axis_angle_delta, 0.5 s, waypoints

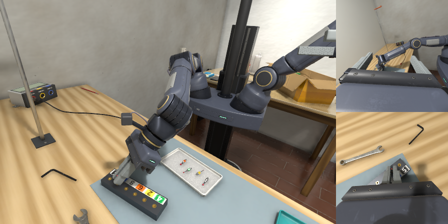R 777 -39 45, 54 -35 -76, -54 -84 0, 6. L 456 280 388, 27 -96 -7, -92 -23 -32, 110. Camera 994 225 405, -77 -46 -45, -54 84 7

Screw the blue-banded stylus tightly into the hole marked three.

right position: 0.0 0.0 0.0; rotation: -0.05 0.04 1.00 1.5; gripper: 1.5
left position: 0.0 0.0 0.0; rotation: 0.63 -0.76 -0.12 0.1
